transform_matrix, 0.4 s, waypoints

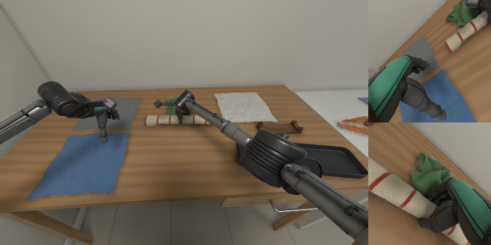R 674 18 884, 7 0 -100, 100 4 7, 35, tips 16 17 125, 20 67 126, 4 67 125, -13 65 122, -28 61 109. L 495 271 997, -1 1 -100, -100 0 1, 96, tips 16 13 123, 21 -106 124, 4 -107 125, -13 -107 122, -28 -104 102. Base. Head 0 40. Camera 107 0 1385, 73 0 -68, 0 -100 0
right matrix: -0.037 0.997 0.066 0.674 0.999 0.038 -0.004 0.018 -0.006 0.066 -0.998 0.884; gripper: 0.035; thumb: 0.016 0.017 0.125; index: 0.020 0.067 0.126; middle: 0.004 0.067 0.125; ring: -0.013 0.065 0.122; little: -0.028 0.061 0.109
left matrix: -0.003 -1.000 -0.007 0.495 -1.000 0.003 0.006 0.271 -0.006 0.007 -1.000 0.997; gripper: 0.096; thumb: 0.016 0.013 0.123; index: 0.021 -0.106 0.124; middle: 0.004 -0.107 0.125; ring: -0.013 -0.107 0.122; little: -0.028 -0.104 0.102
base: 0.000 0.000 0.000
head: 0.000 0.701

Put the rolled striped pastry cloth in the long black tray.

right matrix: -0.036 0.997 0.066 0.659 0.999 0.036 -0.004 0.018 -0.006 0.066 -0.998 0.914; gripper: 0.020; thumb: 0.017 0.045 0.118; index: 0.020 0.052 0.121; middle: 0.004 0.060 0.123; ring: -0.013 0.061 0.121
left matrix: -0.003 -1.000 -0.007 0.495 -1.000 0.003 0.007 0.271 -0.007 0.007 -1.000 0.997; thumb: 0.015 0.013 0.123; little: -0.029 -0.105 0.102
